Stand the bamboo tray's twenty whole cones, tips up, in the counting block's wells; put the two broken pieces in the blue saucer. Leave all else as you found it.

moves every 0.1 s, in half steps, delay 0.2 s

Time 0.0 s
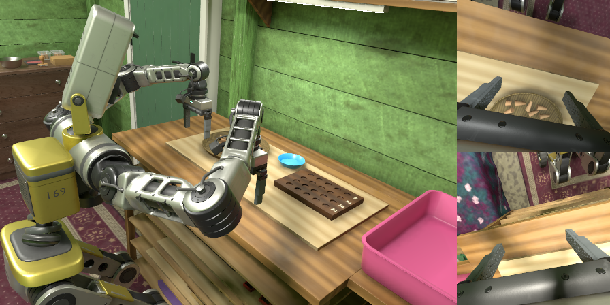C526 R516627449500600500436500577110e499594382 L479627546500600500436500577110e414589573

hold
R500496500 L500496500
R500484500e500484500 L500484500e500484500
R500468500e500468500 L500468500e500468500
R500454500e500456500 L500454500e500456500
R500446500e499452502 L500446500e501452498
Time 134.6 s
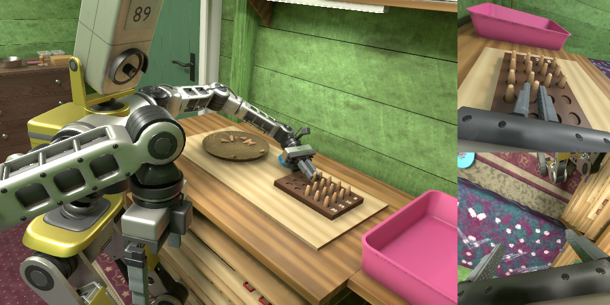C526 R480601349500600500523500597110e417569323 L582649511541535416411496455015e495598560

L500504500500500500510
hold
hold
hold
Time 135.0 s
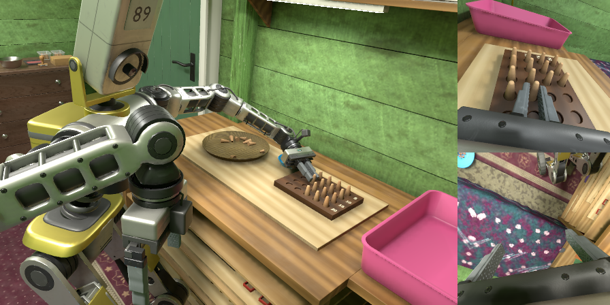C526 R480601349500600500523500597110e417569323 L582650511541535416411496455025e495598560

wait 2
L492492515
L481482534
L457472561504498514500
L437470581506496532500
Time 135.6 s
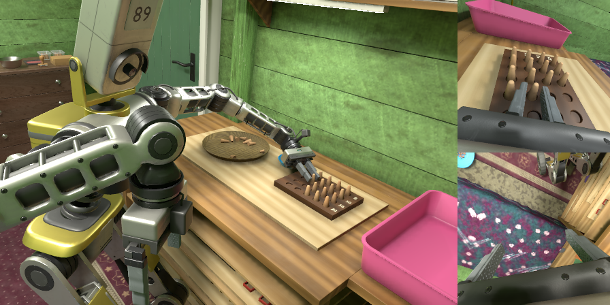C526 R480601349500600500523500597110e417569323 L580649515541536416411496455025e493597562

L423476592513494549500
L418488593517492560500
L414496595522486569500
L412500598526480573500
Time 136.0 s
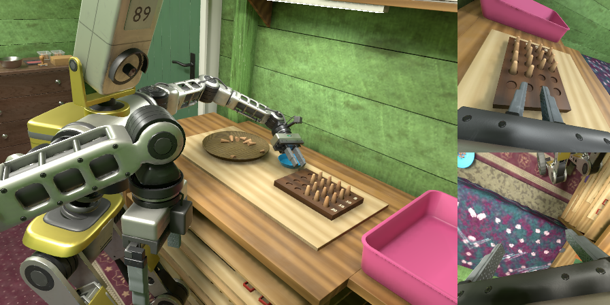C526 R480601349500600500523500597110e417569323 L568644530533551420416477450025e480591570

L410500600532476573500
L410502600536472574500
L412502601542466571500
L411502602547462568500
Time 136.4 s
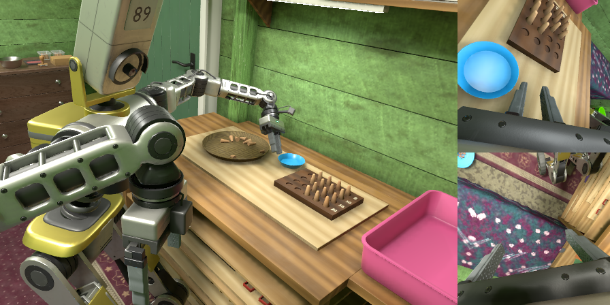C526 R480601349500600500523500597110e417569323 L549643551511577437445452432025e473589573

L409502604551462560500
L409502604553462554500
L406504604554462547500
L409506601551464539500
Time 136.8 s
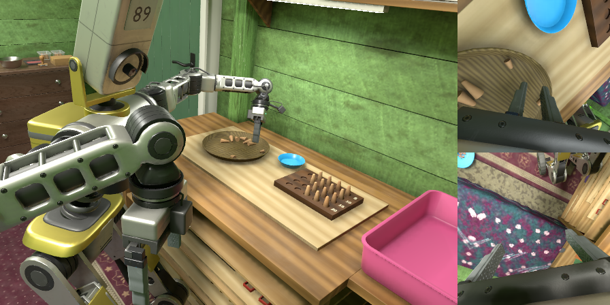C526 R480601349500600500523500597110e417569323 L528644575482594470493468405025e468589575

L424512585540474527500
L440516562527484518500
L461520535513494509500
L480520514506498502500
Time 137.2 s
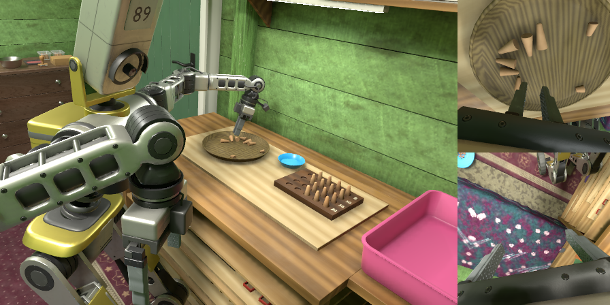C526 R480601349500600500523500597110e417569323 L513646592467594491516496401025e462590576

L493512502
hold
L500500500
hold
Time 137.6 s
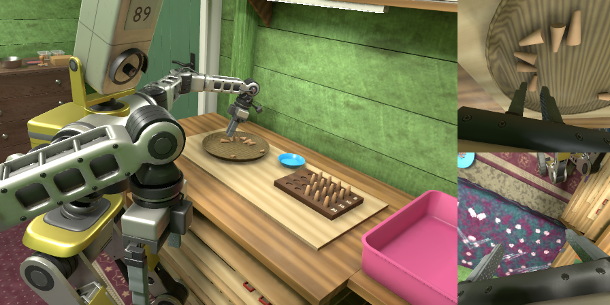C526 R480601349500600500523500597110e417569323 L509649595465593494518500402025e460590576

L500504500
L496516499
L489528498
L486532498
L489530498
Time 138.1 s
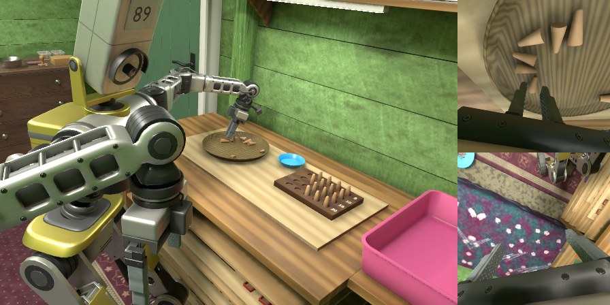C526 R480601349500600500523500597110e417569323 L508652595465593494518500402025e459590576

L494520498
L497510500
hold
hold
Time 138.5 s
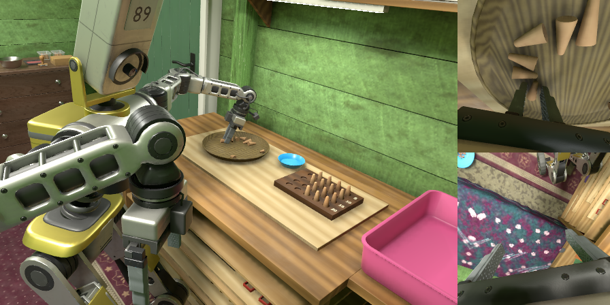C526 R480601349500600500523500597110e417569323 L506656595465593494518500402025e458590577

L500500500500500500486
hold
hold
hold
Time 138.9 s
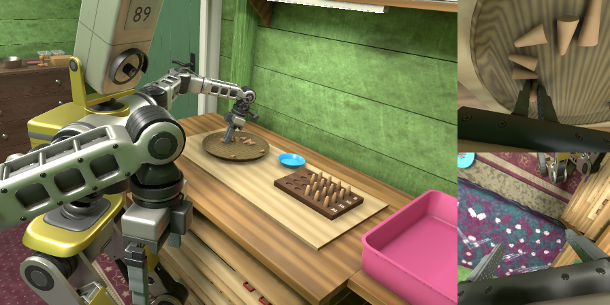C526 R480601349500600500523500597110e417569323 L506656595465593494518500402014e458590577

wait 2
L501484498
L504466495498502499500
L516452479488508495500
L531450458478514489500
L555460428467522480500
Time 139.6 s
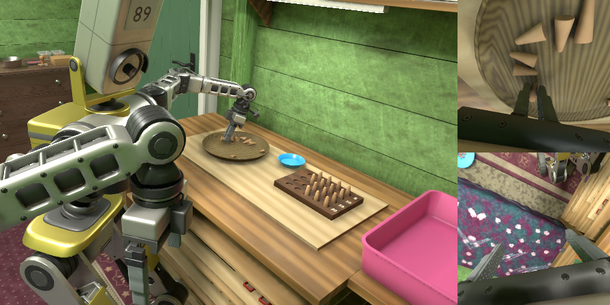C526 R480601349500600500523500597110e417569323 L507652594466594493517499401014e457590577

L572474409458528472500
L581486398452532464500
L584494395452534458500
L582498394453536451500
